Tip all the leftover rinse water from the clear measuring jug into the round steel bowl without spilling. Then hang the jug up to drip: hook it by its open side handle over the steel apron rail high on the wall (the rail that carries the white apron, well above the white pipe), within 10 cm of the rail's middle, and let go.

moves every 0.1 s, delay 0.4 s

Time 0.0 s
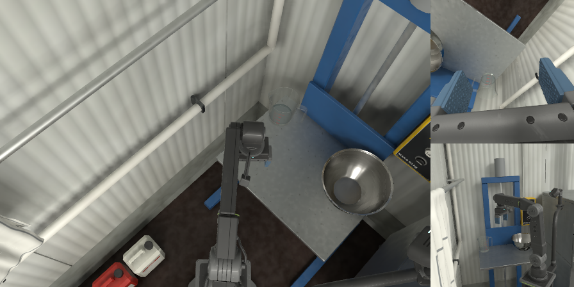C566 R521771355500600500400500502094

hold
R503502507500497499500
R508505517500493499500
R515509529500488498500
R520513539501484497500
R523518545501482496500
R523521548501480496500
R524524548501480496500
R524527548502481496500
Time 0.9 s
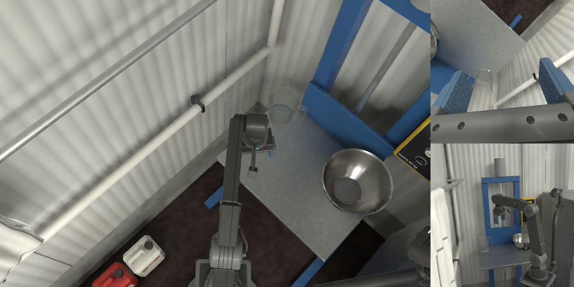C566 R525774364503600500401503489094

R523530547503481496500
R522532546503481497500
R521535544503481497500
R521537542503480497500
R520539540503480497500
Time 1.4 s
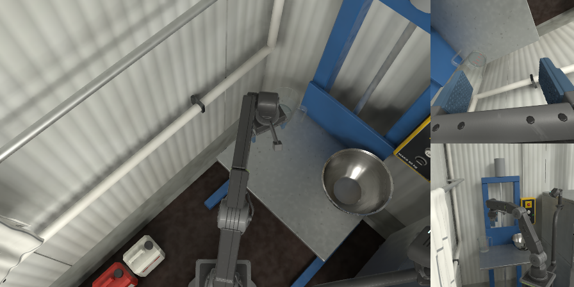C566 R538786388509600504411509455094

R518542538504481497500
R515545535504481497500
R514548533504480497500
R512549529504481498500
R510548524504484499500
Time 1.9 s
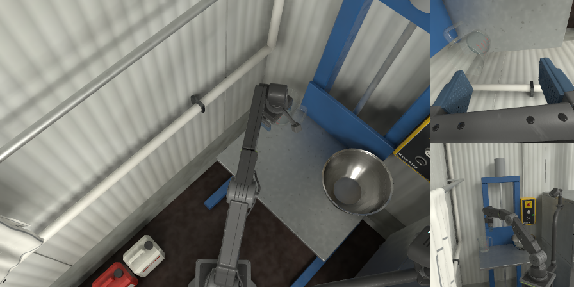C566 R549806410511599512433516427094

R506541518503487499500
R504532512502491499500
R502519507
R501508502501499500500
hold
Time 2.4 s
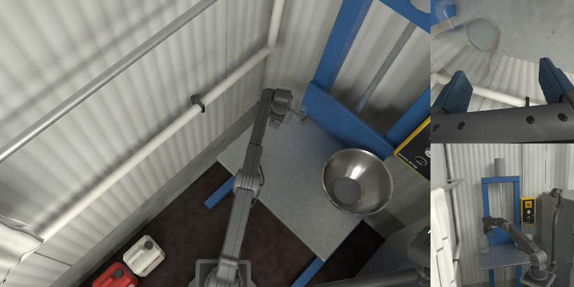C566 R556831425509597521461523411094

hold
R500501501
R500508502
R500517504
R501525505
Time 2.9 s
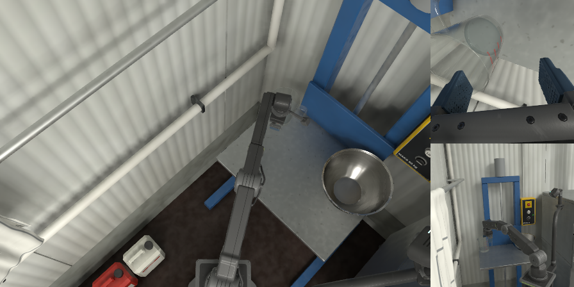C566 R557838428508597523466524409094

R502527506
R502524505
R501518504
R501510503
hold
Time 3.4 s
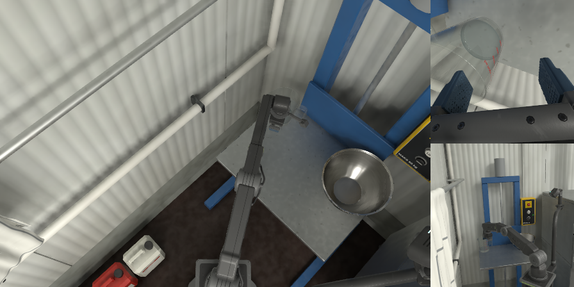C566 R557846429508597523466524409094

R500500500
hold
R500500500500500500460
R500500500500500500460
R500500500500500500460
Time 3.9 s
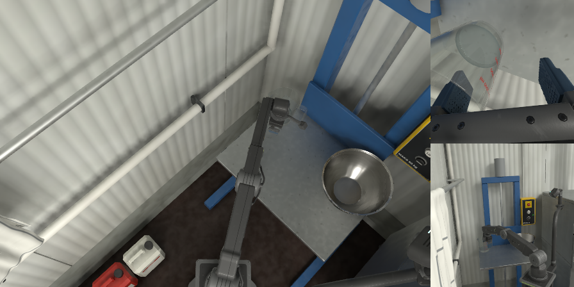C566 R558852431508597523466525409094

R500500500500500500460
R500500500500500500460
R500500500500500500460
R500500500500500500460
R500500500500500500460
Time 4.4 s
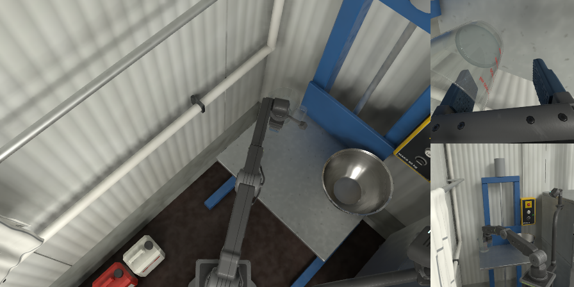C566 R558852431508597523466525409074

R500500500500500500460
R500500500500500500466
hold
hold
hold
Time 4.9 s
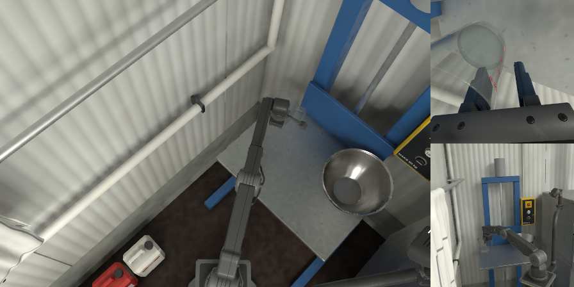C566 R558852431508597523466525409029

R500499500
hold
hold
hold
hold
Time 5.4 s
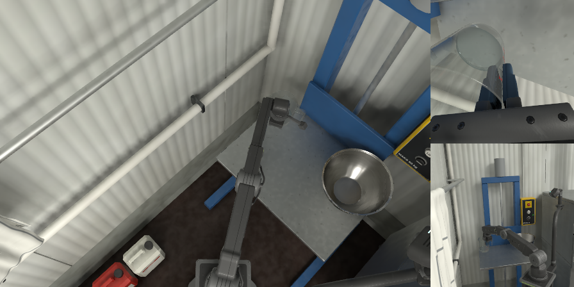C566 R558852431508597523466524409007

hold
R500498501
hold
hold
hold
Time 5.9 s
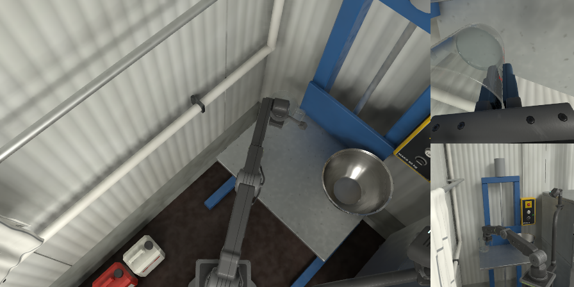C566 R558852431508597523466524409006

R501493500
R500485500
R500474498
R498466496500500500500
R497458492499501500500
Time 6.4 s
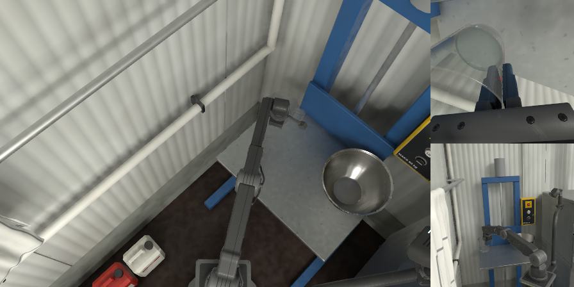C566 R558852431508597523466524409006

R496454487498503501500
R502454481496504501500
R510458476495505502500
R521465473496506502500
R528472471496506501500
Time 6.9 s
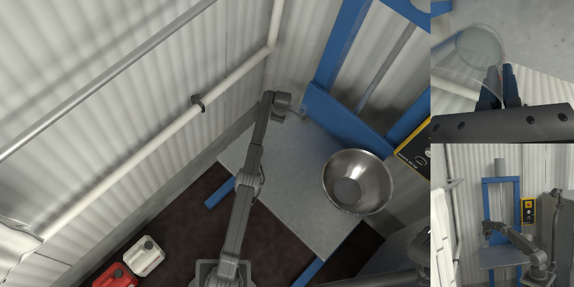C566 R557835428508597521465522409006

R534478468495506500500
R535482467495506499500
R535486465494506496500
R534488462493506494500
R534491460493506492500
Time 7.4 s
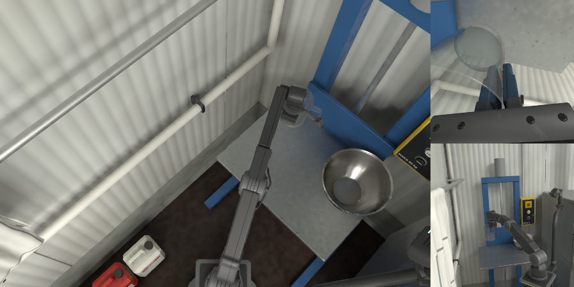C566 R565817414506599511456513411006

R533495459493505491500
R531498459492505490500
R531499458493505490500
R531499458493506490500
R531499457493506490500
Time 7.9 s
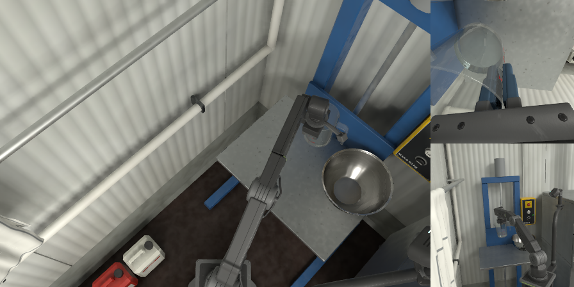C566 R584811393516599498447506416006

R531500458493505490500
R531500458493505491500
R531500458492505491500
R531500458492506491500
R531500458492506491500
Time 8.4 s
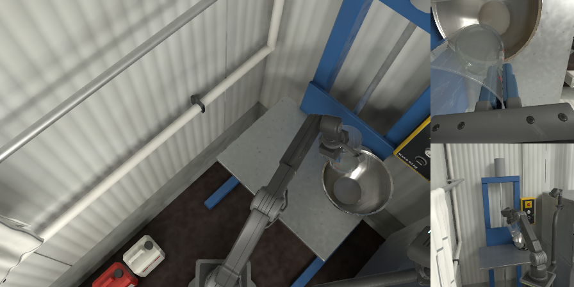C566 R600811370532593481439505421006

R531500459491505491500
R531501460491504491500
R529501462491504491500
R523500469493504492500
R517500478494503494500
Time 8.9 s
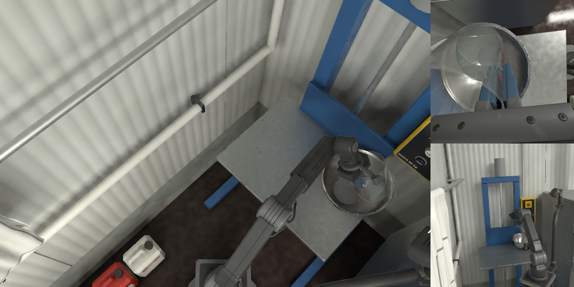C566 R616811347542583464432503427006

R509500489
hold
R500499500500500499500
hold
hold
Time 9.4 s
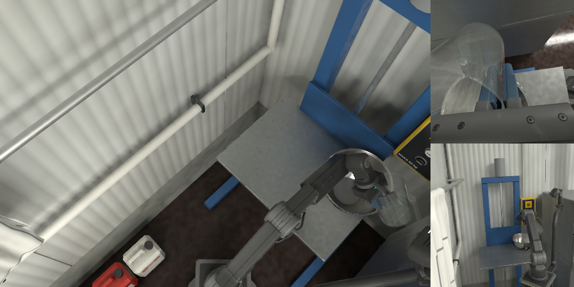C566 R628812331549572450428501431006

R500501501498500497500
R499504502497500496500
R498508502494500494500
R498511502492500492500
R497514503489500491500
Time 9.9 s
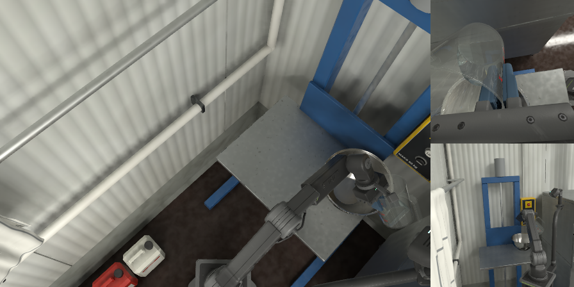C566 R628812330550571450428502431006

R496515504488500490500
R496514504489500490500
R496511504490500490500
R496507503492500492500
R497504503493500493500
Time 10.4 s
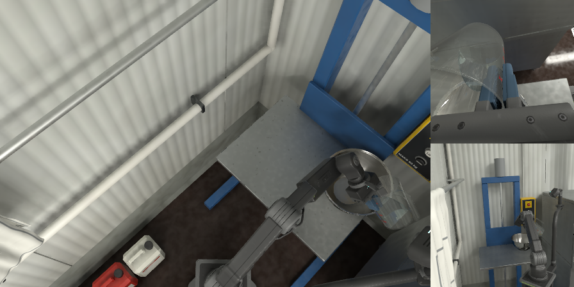C566 R627818332557556440428500431006

R498501503494500494500
R497501503494500494500
R497499503494500494500
R498498503494500494500
R498498503494501495500
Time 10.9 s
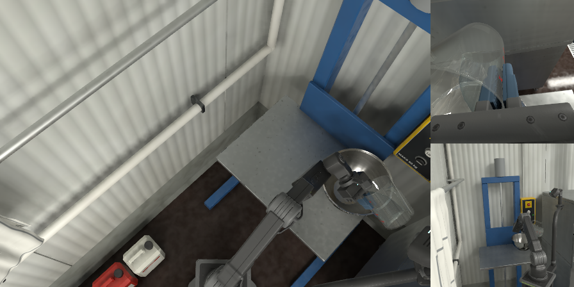C566 R625823333564536433428499431006

R497497503494500494500
R497496503494500494500
R497497503494500494500
R497496504494500494500
R497496504494500495500
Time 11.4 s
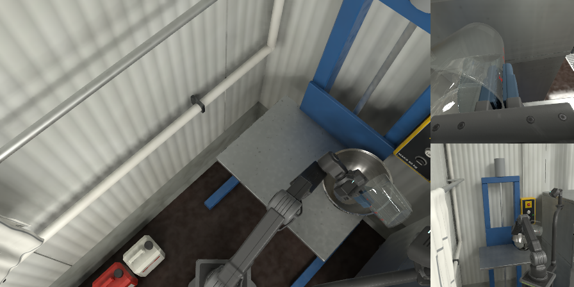C566 R624822335567523429427498431006

R497496504494500495500
R497496504493500494500
R496496504493500493500
R495496505492500492500
R495496506491500492500
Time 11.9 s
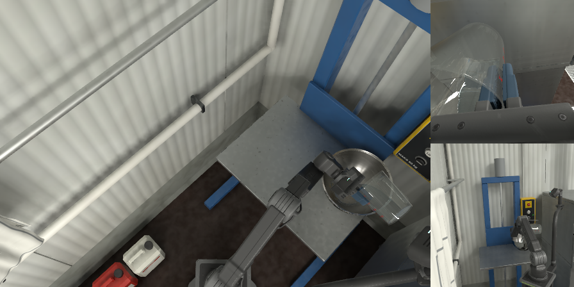C566 R622820337568508427427497431006

R494496507490500491500
R495497506491500492500
R496497505492500493500
R497498503494500495500
R498499502497500497500
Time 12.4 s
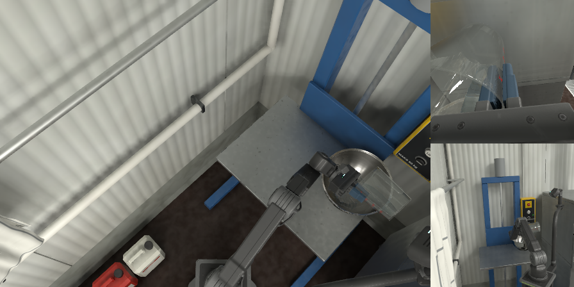C566 R620818340568488428427496432006

R499499501
R499499500499501499500
hold
R500500500500500500500
hold
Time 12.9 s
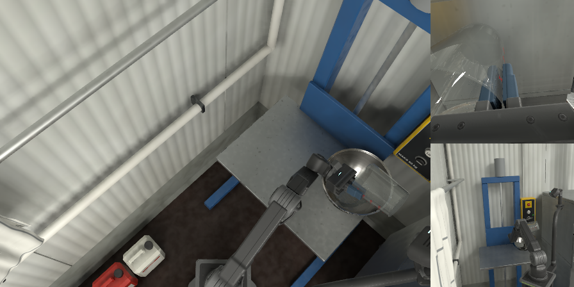C566 R618817342567475430427495432006

hold
hold
R500500500
R500501500
hold
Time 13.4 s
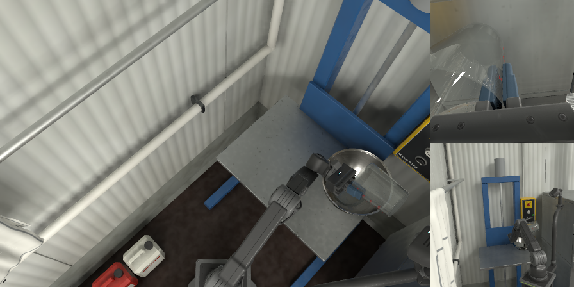C566 R618817342566474430426495433006

hold
hold
hold
hold
hold
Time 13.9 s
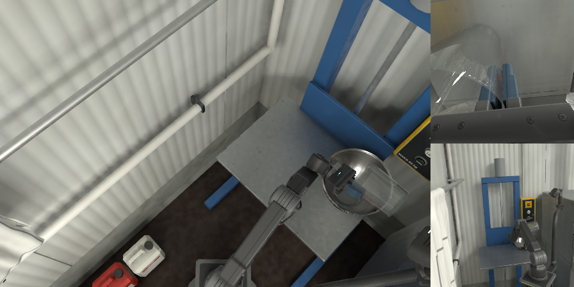C566 R618818342566474430426495433006

hold
hold
hold
hold
hold
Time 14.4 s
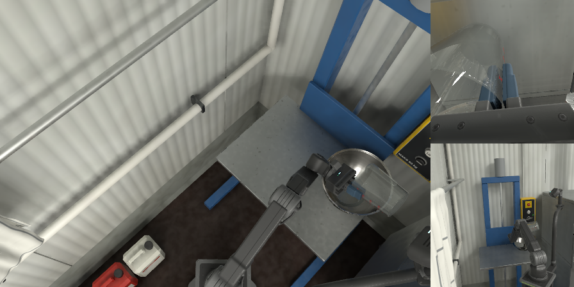C566 R618818342566474430426495433006

hold
hold
hold
hold
hold
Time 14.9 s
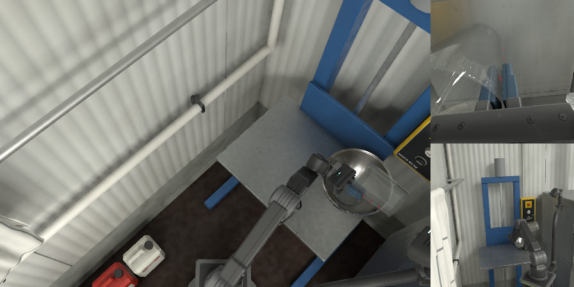C566 R618818342566474430426495433006

hold
hold
hold
hold
hold
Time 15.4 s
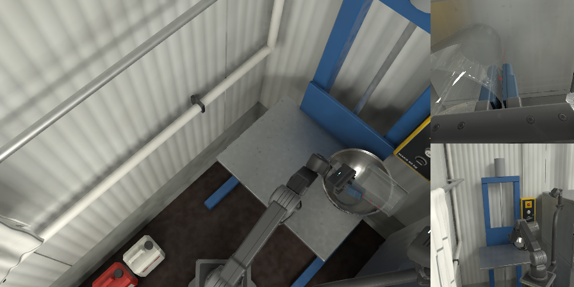C566 R618818342566474430426495433006

hold
hold
R499493498503500502500
R498486497508501504500
R495479497514501505500
